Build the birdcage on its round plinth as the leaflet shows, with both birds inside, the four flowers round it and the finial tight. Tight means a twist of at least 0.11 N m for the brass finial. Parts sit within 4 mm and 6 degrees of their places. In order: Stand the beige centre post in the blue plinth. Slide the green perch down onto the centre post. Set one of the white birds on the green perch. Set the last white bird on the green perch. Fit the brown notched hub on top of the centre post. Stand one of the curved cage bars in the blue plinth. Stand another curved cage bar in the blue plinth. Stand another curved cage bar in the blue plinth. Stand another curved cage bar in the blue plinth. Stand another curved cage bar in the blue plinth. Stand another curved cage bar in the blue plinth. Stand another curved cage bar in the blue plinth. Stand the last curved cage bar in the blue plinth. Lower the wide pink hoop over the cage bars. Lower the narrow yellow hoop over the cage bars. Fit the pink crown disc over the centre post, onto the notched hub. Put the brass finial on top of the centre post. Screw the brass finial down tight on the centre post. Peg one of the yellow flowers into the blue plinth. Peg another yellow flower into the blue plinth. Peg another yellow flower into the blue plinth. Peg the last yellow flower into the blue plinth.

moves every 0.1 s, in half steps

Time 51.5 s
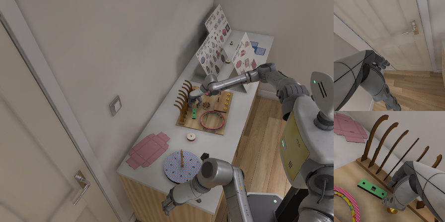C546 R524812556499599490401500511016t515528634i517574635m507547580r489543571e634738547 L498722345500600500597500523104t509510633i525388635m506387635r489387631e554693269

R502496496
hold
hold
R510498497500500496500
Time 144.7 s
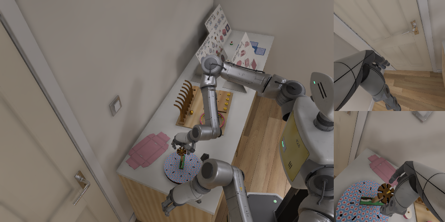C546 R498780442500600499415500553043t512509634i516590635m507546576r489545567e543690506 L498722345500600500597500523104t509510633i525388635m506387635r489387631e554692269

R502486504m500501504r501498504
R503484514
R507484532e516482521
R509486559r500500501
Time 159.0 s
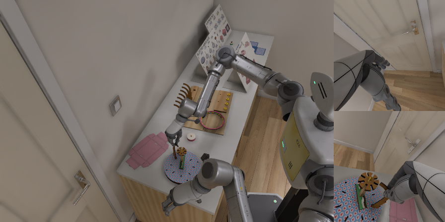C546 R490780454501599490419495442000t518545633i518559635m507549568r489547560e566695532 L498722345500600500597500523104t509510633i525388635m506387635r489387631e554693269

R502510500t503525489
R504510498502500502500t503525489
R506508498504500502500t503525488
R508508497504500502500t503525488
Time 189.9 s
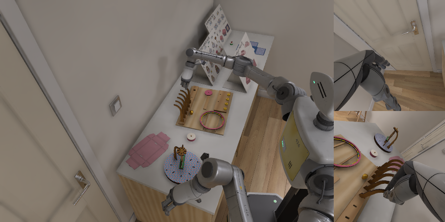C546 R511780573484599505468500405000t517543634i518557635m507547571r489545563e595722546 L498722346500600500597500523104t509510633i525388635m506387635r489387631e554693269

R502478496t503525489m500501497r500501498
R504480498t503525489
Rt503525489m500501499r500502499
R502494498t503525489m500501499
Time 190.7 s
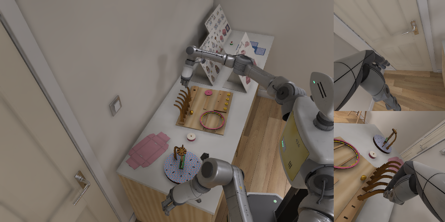C546 R511777572484599505468500405000t517543634i518557635m507549568r489547560e595721546 L498722346500600500597500523104t509510633i525388635m506387635r489387631e554693269

R516482473500498502500t503525489
R528484448500492502500t503525489
R540486426500484502500t503525489e562488519
R547488412498480502500t503525489
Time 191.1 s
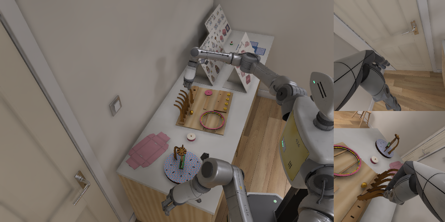C546 R516774562483598505474501403000t517543634i518557635m507549568r489547560e607719550 L498722346500600500597500523104t509510633i525388635m506387635r489387631e554693269

R548490404496478502500t503525489
R550492402496476502500t503525489
R550492402496476502500t503525489
R550492402496476502500t503525489e537478507
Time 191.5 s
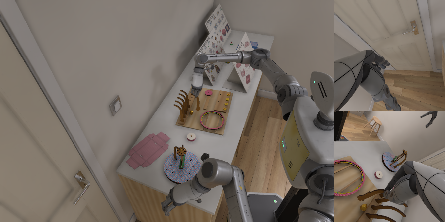C546 R526773541480598501491500400000t517543634i518557635m507549567r489547560e620715553 L498722345500600500597500523104t509510633i525388635m506387635r489387631e554693269

R548492404496476502500t503525489
R548492402496476500500t503525489
R546490400496478500500t503525489
R536492399496478502500t503525489
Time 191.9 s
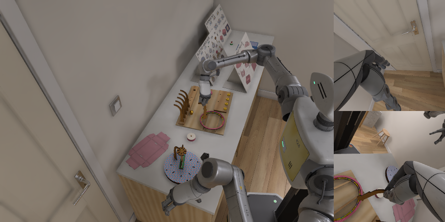C546 R536771519479598497508499400000t517543634i518557635m507549567r489547560e627710554 L498722345500600500597500523104t509510633i525388635m506387635r489387631e554693269

R526492396496476502500t503525489
R509490395496476500500t503525489
R495490394496476500500t503525489e445542490
R479490395496476502500t503525489
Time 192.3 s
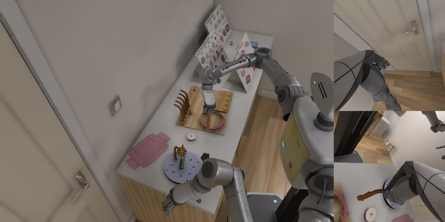C546 R539770496479597492526497403000t517543634i518557635m507549567r489547560e620715553 L498722345500600500597500523104t509510633i525388635m506387635r489387631e554693269

R470488398496478502500t503525489
R462490401496478502500t503525489
R456492403496476502500t503525489
R450500406496478502500t503525489
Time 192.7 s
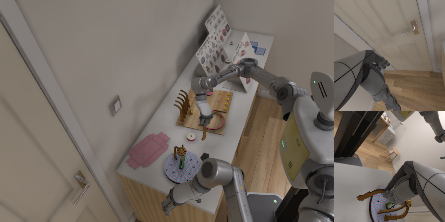C546 R531768477480597487540496409000t517543634i518557635m507549567r489547560e600728546 L498722345500600500597500523104t509510633i525388635m506387635r489387631e554693269

R449510412496478502500t503525489
R449520422496480502500t503525489
R451526436498482502500t503525489
R458530451498488502500t503525489
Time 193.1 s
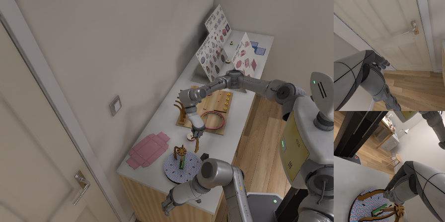C546 R519772458482597481555494417000t517543634i518557635m507549567r489547560e580737533 L498722345500600500597500523104t509510633i525388635m506387635r489387631e554692269

R465530465498494502500t503525489
R476524478t504525489
R485516487t504525489
R493508493t504525489
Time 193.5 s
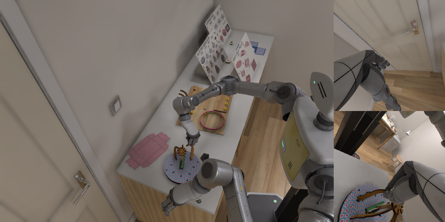C546 R512778451483596480559493420000t517543634i518557635m507549567r489547560e574741527 L498722345500600500597500523104t509510633i525388635m506387635r489387631e554692269

Rt504525489
Rt504525489
Rt504525489
Rt504525489
Rt504525489
R502498502t504525489
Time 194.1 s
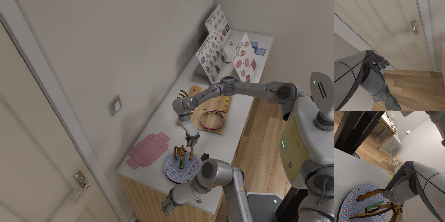C546 R511779450482596480559494419000t517543634i518557635m507549567r489547560e574741527 L498722345500600500597500523104t509510633i525388635m506387635r489387631e554692269

R502500504t504525489
R502500504t504525489
Rt504525489
Rt504525489
Rt504525489
Rt504525489
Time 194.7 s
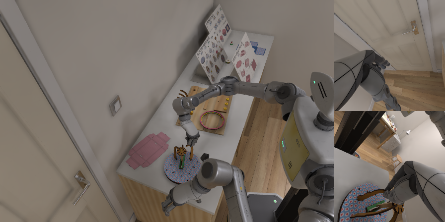C546 R511779451482596480559494419000t517543634i518557635m507549567r489547560e574741527 L498722345500600500597500523104t509510633i525388635m506387635r489387631e554692269

R500500500500498500500t504525489
R500502498t504525489
R502502498t504525489
R502504500t504525489
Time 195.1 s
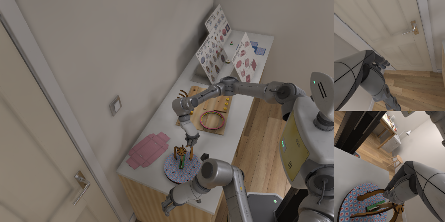C546 R511779451483596479559494420000t517543634i518557635m507549567r489547560e573742526 L498722345500600500597500523104t509510633i525388635m506387635r489387631e554692269

R504504500t504525489
R504504500t504525489
R502506500t504525489
R502506500t504525489
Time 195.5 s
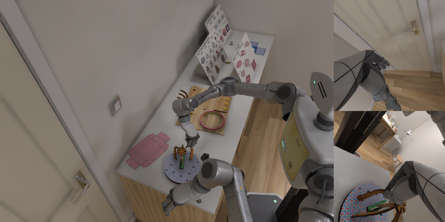C546 R511781451483596479559494420000t517543634i518557635m507549567r489547560e574742526 L498722345500600500597500523104t509510633i525388635m506387635r489387631e554692269

R502504500t504525489
R500502498502500498500t504525489
R498500496t504525489
R498498496502500496500t504525489
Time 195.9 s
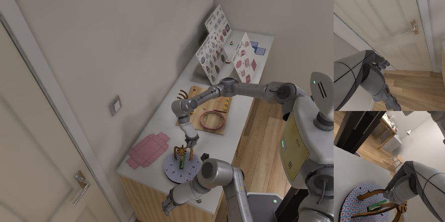C546 R510782450484597480559494420000t517543634i518557635m507549567r489547560e573743525 L498722345500600500597500523104t509510633i525388635m506387635r489387631e554692269

R496498496504500496500t504525489
R496498496504500498500t504525489
R500498498t504525489
Rt504525489
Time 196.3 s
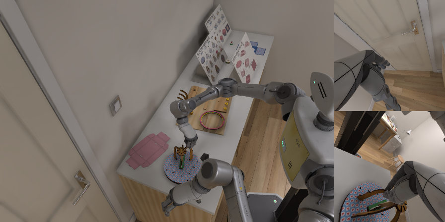C546 R509782450486597482559494420000t517543634i518557635m507549567r489547560e571742524 L498722345500600500597500523104t509510633i525388635m506387635r489387631e554692269

hold
hold
R496506494504500496500
R491512491505500492500
R493508493
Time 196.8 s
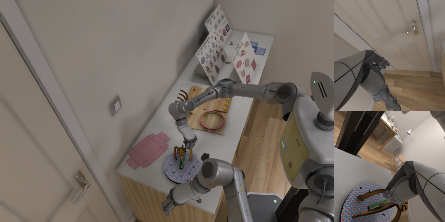C546 R509784449489598484559493420000t517543634i518557635m507549567r489547560e568742522 L498722345500600500597500523104t509510633i525388635m506387635r489387631e554692269

hold
R504498500502500500500
hold
hold
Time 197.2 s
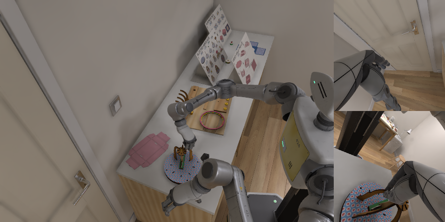C546 R508784448490598485559494419000t517543634i518557635m507549567r489547560e568742521 L498722345500600500597500523104t509510633i525388635m506387635r489387631e554692269

Rt503519492i503480491
Rt501507498i501493498
Rt500499500i499500500
Ri499500500
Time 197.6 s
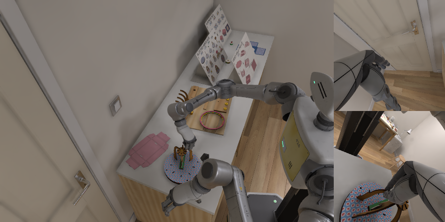C546 R508784448490598485559494419000t517542634i518558636m507549567r489547560e568742521 L498722345500600500597500523104t509510633i525388635m506387635r489387631e554692269

R502500502t500499500i500500499
Ri500501499
Rt500498499i500503499
Rt499494500i499507500m500499503r500499503
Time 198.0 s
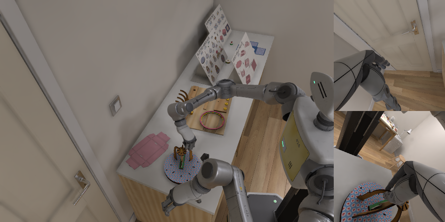C546 R508784449490598485559494420000t517541634i518560635m507549567r489547560e568742521 L498722345500600500597500523104t509510633i525388635m506387635r489387631e554692269

Rt499493500i499507500m500499505r500497506
Rt499496501m500499508r500497507
Ri499501500r500498507
R502492500m499501504
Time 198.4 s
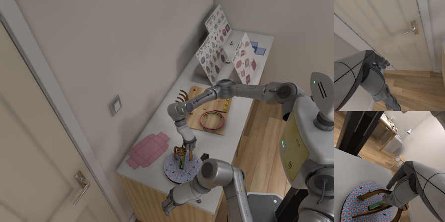C546 R508784449490598485559494420006t516535634i517567635m507547575r489544568e568742521 L498722345500600500597500523104t509510633i525388635m506387635r489387631e554692269

R504486502m499500502r500500503
R511480507m500500502
R520476518500502500500m500500502r500500501
R529470538500510500500m500500502
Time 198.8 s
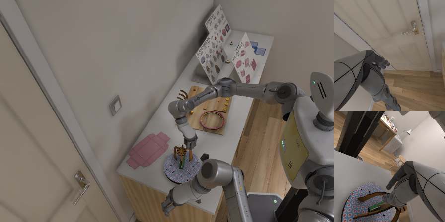C546 R510780450490598485559494419006t516535634i517566635m507548578r489544571e569740524 L498723345500600500597500523104t509510633i525388635m506387635r489387631e554692269

R533466556502518498500m500500502
R528468576502522496500
R519472591502524498500m500499501e555462554
R512480597504524498500
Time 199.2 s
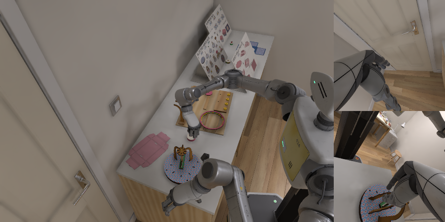C546 R516773467489599489545495411006t516535634i517566635m507547580r489543571e582734536 L498722345500600500597500523104t509510633i525388635m506387635r489387631e554692269

R506486600504524496500
R500492600504524496500
R498494598504524496500
R496496599504524496500
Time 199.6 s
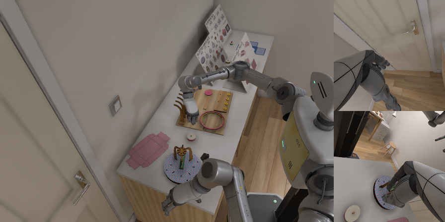C546 R516772486490599492529496404005t516535634i517566635m507547580r489543571e593727544 L498722345500600500597500523104t509510633i525388635m506387635r489387631e554693269

R494496601504524496500
R492498599504526496500
R490500599504526498500
R490502599504524498500e509482507
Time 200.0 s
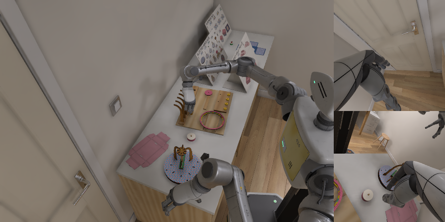C546 R514771512492600496508497400005t516535634i517566635m507547580r489543571e599723547 L498722345500600500597500523104t509510633i525388635m506387635r489387631e554693269

R490500597504524496500
R490500597504526496500
R490502597504526496500
R490502599504524496500
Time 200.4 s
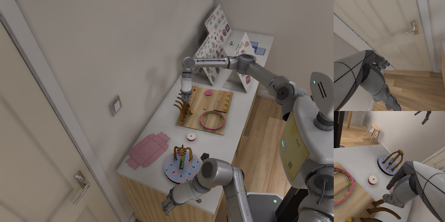C546 R511772534495600498488498401005t516535634i517566635m507547580r489543571e599720548 L498722345500600500597500523104t509510633i525388635m506387635r489387631e554693269

R490502595504524498500
R491504587504522498500
R490504577504520498500
R491504565502514498500
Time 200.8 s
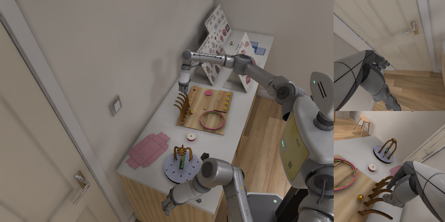C546 R509773555497600500472499404005t516535634i517566635m507547580r489543571e594720546 L498722346500600500597500523104t509510633i525388635m506387635r489387631e554693269

R494504551502508498500
R497506534
R498506520
R500502506
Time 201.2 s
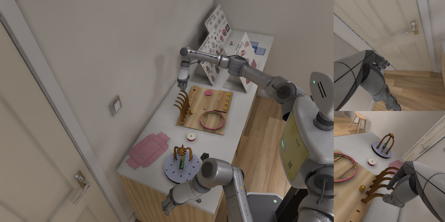C546 R508775564498600500468499405005t516535634i517566635m507547580r489543571e586719543 L498722346500600500597500523104t509510633i525388635m506387635r489387631e554693269

R502500498
hold
hold
hold
hold
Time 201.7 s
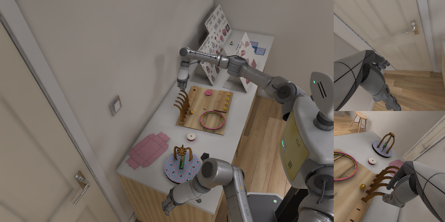C546 R508776564498600500468500405005t516535634i517566635m507547580r489543571e586719543 L498722345500600500597500523104t509510633i525388635m506387635r489387631e554693269

R502496494
R503494492
hold
hold
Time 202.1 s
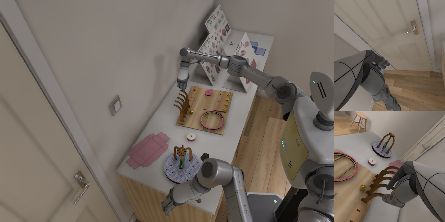C546 R508775564498600501468500405005t516535634i517566635m507547580r489543571e587719543 L498722345500600500597500523104t509510633i525388635m506387635r489387631e554693269

R502498498
hold
R502500498
R502508498
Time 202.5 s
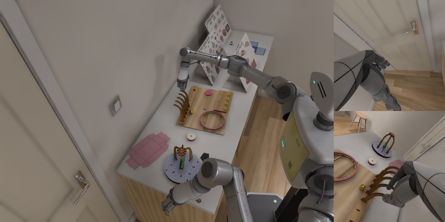C546 R508776564498600500468500405005t516535634i517566635m507547580r489543571e586719543 L498722345500600500597500523104t509510633i525388635m506387635r489387631e554693269

R502518498
R502524498
R502524498
R502520498502502500500
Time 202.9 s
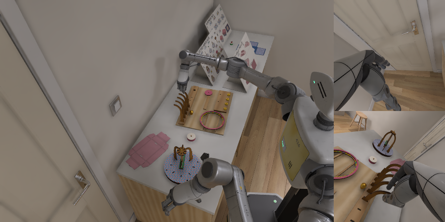C546 R508780564498600500468500405005t516535634i517566635m507547580r489543571e585722541 L498722345500600500597500523104t509510633i525388635m506387635r489387631e554693269

R502512496
hold
hold
hold
R504498498t500503500i500499501
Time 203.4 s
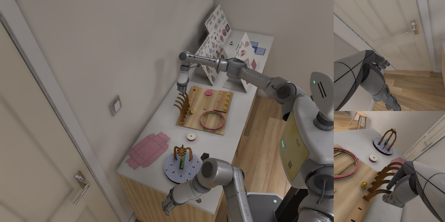C546 R507783564499600501467501405005t516535634i517566635m507547580r489543571e585723541 L498722345500600500597500523104t509510633i525388635m506387635r489387631e554693269

Rt501505500i500497501
Rt501505500i501496500
Rt501505500i501493500
Rt501505500i501494500
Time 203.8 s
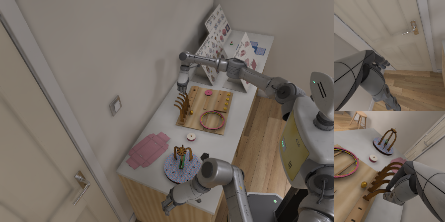C546 R508783564499600501467501405000t517540634i517562636m507547580r489543571e585723541 L498722346500600500597500523104t509510633i525388635m506387635r489387631e554693269

Rt501504500i501494500
Rt500502499i500495499
Rt501512495i502485494m500500498r500500498
R504494496t502523490i504476489m500500496r500500497
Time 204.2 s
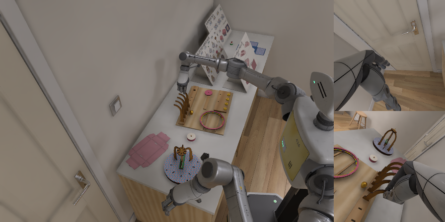C546 R508783564499600501467501405000t517541634i518557636m507547579r489543571e585723541 L498722345500600500597500523104t509510633i525388635m506387635r489387631e554693269

R504486496t503529487i505473486r500500497e492490501
R504480498t503528487m500500497r500500497e492488501
R502478498t503528487m500500497r500500497e492486501
R502478498t503528487m500500497r500500497e494492498
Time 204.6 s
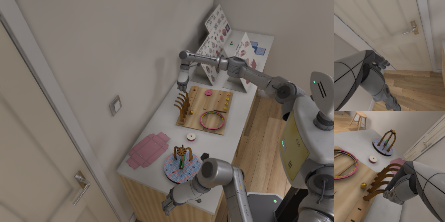C546 R508780564499600501467501405000t517543634i519557636m507547575r489544567e585720542 L498722346500600500597500523104t509510633i525388635m506387635r489387631e554693269

R502476498t503527487m500500497r500501497e494494498
R504482496t503527488m500500497r500501497
Rt503527488i505473486m500500497r500501497
Rt503526488m500500497r500501497
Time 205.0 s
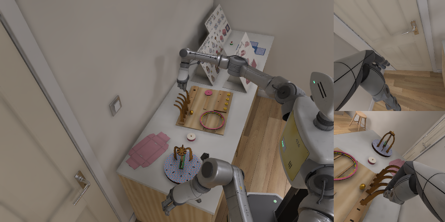C546 R508777564499600501467501405000t517543634i518557636m507547571r489545563e586719543 L498722345500600500597500523104t509510633i525388635m506387635r489387631e554693269

Rt503527488m500501498
Rt503527488m500501498r500501499
R503494492t503527488r500501499
R508488481t503527488m500501499
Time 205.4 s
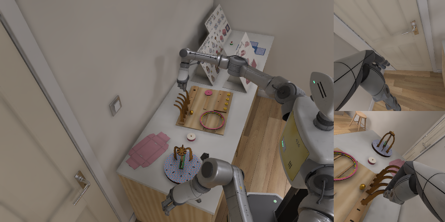C546 R508777564499600501467501405000t517543634i518557636m507548569r489546561e587719543 L498722346500600500597500523104t509510633i525388635m506387635r489387631e554693269

R517484464t503527488
R527484440498498502500t503527488
R535486419t503527488
R541488408496496502500t503527488
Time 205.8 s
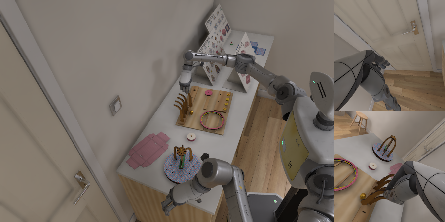C546 R512774552498600501468501405000t517543634i518557635m507549568r489546560e600719548 L498722346500600500597500523104t509510633i525388635m506387635r489387631e554693269

R544490400496496504500t503527488e564480521
R544492398496496504500t503527488
R544492398494496502500t503527488
R540492398494496502500t503527488
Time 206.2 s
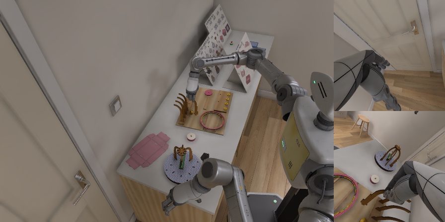C546 R521773530496600500471499404000t517543634i518557635m507549568r489546560e614714552 L498722345500600500597500523104t509510633i525388635m506387635r489387631e554693269

R538492399494496502500t503527488
R536492397496496502500t503527488
R532492395496496504500t503527488
R525490394494496504500t503527488
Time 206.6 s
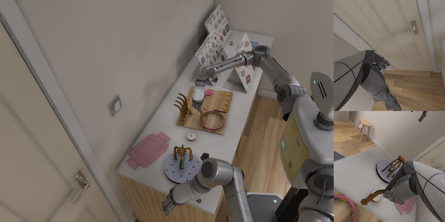C546 R529771507494600498474497403000t517543634i518557635m507549568r489546560e619711553 L498722345500600500597500523104t509510633i525388635m506387635r489387631e554693269

R517490394t503527488e486512497
R509492393496496502500t503527488e471522494
R501492394496496504500t503527488
R493490392496496504500t503527488
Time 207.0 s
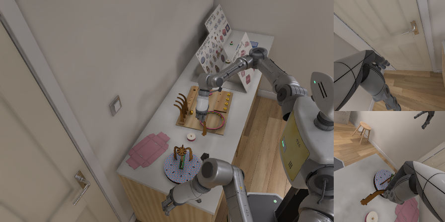C546 R531770487492600496477495403000t517543634i518557635m507549568r489546560e614715552 L498722345500600500597500523104t509510633i525388635m506387635r489387631e554693269

R483490393496496504500t503527488
R472490398496496504500t503527488
R462490401496496504500t503527488
R458494401496496504500t503527488
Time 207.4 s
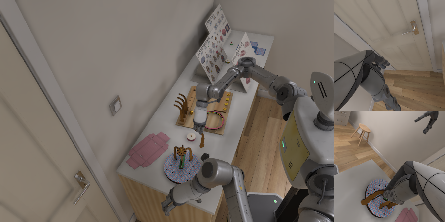C546 R524768462490599494480492402000t517543634i518557635m507549568r489546560e598727546 L498722345500600500597500523104t509510633i525388635m506387635r489387631e554693269

R458502407496496504500t503527488
R461512415t503527488
R468522430496498502500t503527488
R480532451t503527488
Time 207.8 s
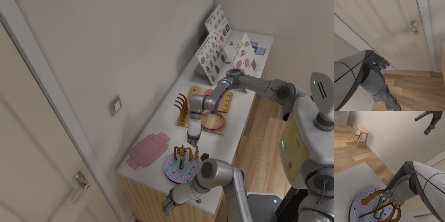C546 R516770445490599492482490402000t517543634i518557635m507549568r489546560e582737535 L498722345500600500597500523104t509510633i525388635m506387635r489387631e554693269

R490538471t503527488
R495534486t503527488
R500524498t503527488
R502510502500500502500t503527488
